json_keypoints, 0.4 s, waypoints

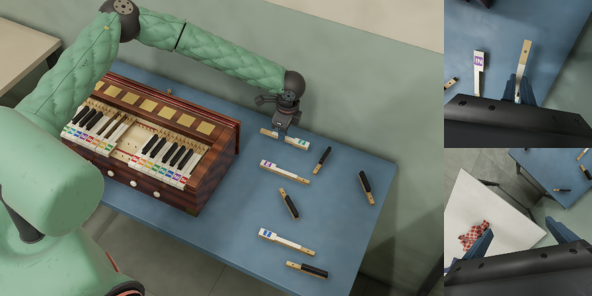R 810 -463 436, 0 0 -100, 35 94 0, 110. L 867 108 61, 0 0 -100, 94 34 0, 11. Camera -18 -520 1243, 46 46 -76, 72 -69 1
{"right": {"points": [810.1, -463.8, 556.4, 787.0, -524.3, 436.2, 832.3, -402.4, 436.6]}, "left": {"points": [867.1, 107.4, 180.5, 881.6, 112.9, 60.5, 852.6, 102.5, 60.5]}}

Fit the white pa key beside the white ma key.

{"right": {"points": [809.8, -463.4, 556.8, 786.7, -523.9, 436.7, 832.0, -402.0, 437.0]}, "left": {"points": [818.4, 141.9, 273.1, 827.9, 143.2, 153.1, 808.1, 140.3, 153.2]}}
